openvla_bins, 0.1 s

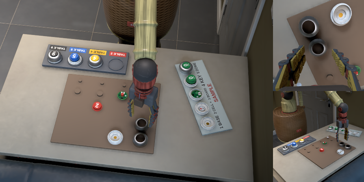R 20 94 1608, -2 58 81, -91 -35 22, 69. Base. Camera 1426, 2 -59 -80

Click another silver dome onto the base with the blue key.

128 129 129 128 128 128 134 128 128 128
